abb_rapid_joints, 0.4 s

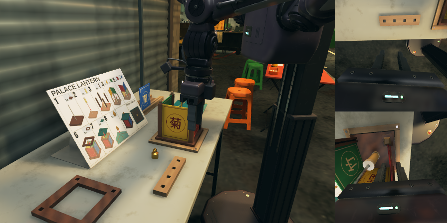R joints 108 -1 -124 109 -52 6 134, 343 24 948, 0 -1 -100, -89 46 -1, 26. L joints 124 65 -133 111 -74 8 -83, 432 345 1031, 0 0 -100, -56 -83 0, 34. Torso joints 824. Base. Camera 577 909 1295, -11 -92 -37, -99 12 2
T_ROB_R: MoveAbsJ [107.9,-1.0,-124.5,109.5,-52.3,6.0,134.2], vmax, fine, tool0;
T_ROB_R: g_MoveTo 26.2;
T_ROB_L: MoveAbsJ [123.6,65.4,-133.0,110.7,-74.1,7.9,-82.9], vmax, fine, tool0;
T_ROB_L: g_MoveTo 34.3;
Set_torso [824.4];
Set_base [0.0,0.0,0.0];

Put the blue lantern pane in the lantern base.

T_ROB_R: MoveAbsJ [110.0,0.3,-122.4,111.1,-53.8,7.7,134.8], vmax, fine, tool0;
T_ROB_L: MoveAbsJ [123.6,65.5,-133.0,110.8,-74.1,7.9,-82.9], vmax, fine, tool0;
Set_base [-0.1,0.1,0.0];
